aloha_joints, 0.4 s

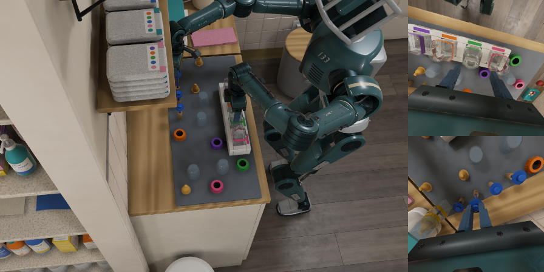R joints 98 4 -95 38 -81 94 -132, 617 -83 1028, 0 0 -100, 24 97 0, 14. L joints 117 35 -111 109 109 -79 70, 418 122 1032, 1 0 -100, -2 100 0, 66. Torso joints 400. Base. Camera 627 984 2290, -6 -52 -85, -100 9 1
[2.050, 0.604, -1.936, 1.903, 1.909, -1.375, 1.215, 0.60, 1.709, 0.072, -1.665, 0.661, -1.418, 1.633, -2.307, 0.13, 0.400, 0.000, 0.000, 0.000]

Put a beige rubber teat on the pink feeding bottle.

[2.021, 0.703, -1.967, 1.711, 1.899, -1.431, 0.938, 0.28, 1.786, 0.056, -1.629, 0.849, -1.376, 1.685, -2.097, 0.08, 0.401, 0.000, 0.000, 0.000]
